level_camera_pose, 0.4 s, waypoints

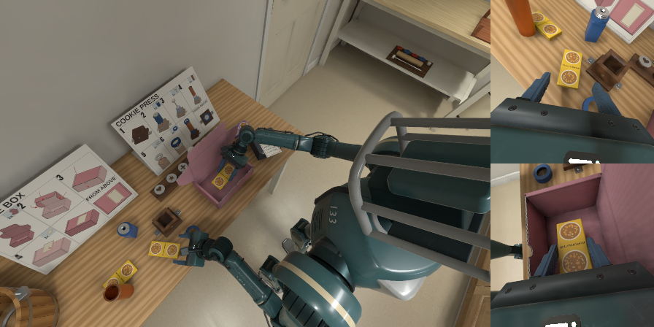R -44 936 418, -41 76 -50, -77 0 64, 54. L -200 924 107, -76 64 8, 9 -1 100, 80. Base. Camera 1002, 4 89 45, 100 -5 0
R489734354459576450423500564054 L450731277424564508509499600080 B500500500

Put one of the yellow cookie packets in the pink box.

R489743354459576450423500564050
